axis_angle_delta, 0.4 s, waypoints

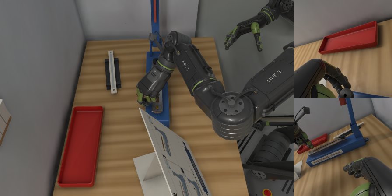R 276 78 132, -34 81 -47, 94 34 -10, 96, tips 15 -12 123, 21 106 124, 4 106 125, -13 107 122, -28 104 102. L 420 469 102, 1 -1 -100, -26 -97 1, 19, tips 15 -27 124, 25 -61 126, 6 -61 125, -10 -42 56, -22 -42 51. Base. Camera 25 915 839, 42 -47 -78, -78 -63 -5

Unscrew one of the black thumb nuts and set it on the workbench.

right position: 0.0 0.0 0.0; thumb: 0.0 0.0 0.0
left position: 6.6 0.0 -2.3; rotation: 0.01 -0.02 -1.00 25.9; gripper: 0.4; thumb: 0.2 -1.5 -0.4; index: -0.2 1.0 -0.3; middle: 0.0 0.5 -0.2; ring: 0.0 0.0 0.0; little: 0.1 0.1 0.1
base: 0.0 0.0 0.0
